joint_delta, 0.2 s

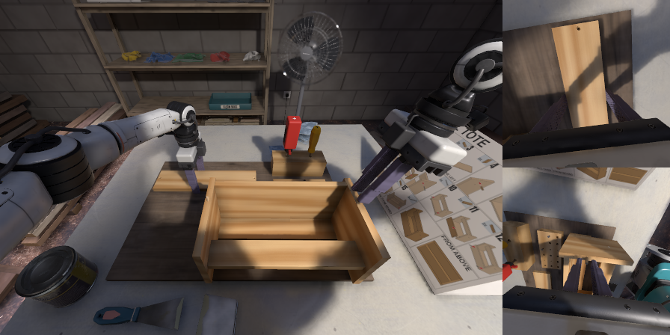R joints 127 59 -123 107 -60 76 130, 423 -245 205, -3 27 -96, -100 0 4, 22. L joints 83 13 -99 37 -86 79 -66, 632 190 26, 0 0 -100, 100 0 0, 90. Torso joints 316. Base. Head 0 43. Camera 153 0 531, 73 0 -68, 0 -100 0

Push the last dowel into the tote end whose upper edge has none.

R490397499420530582512500 L500500500500500500500490 B500500500 E501500
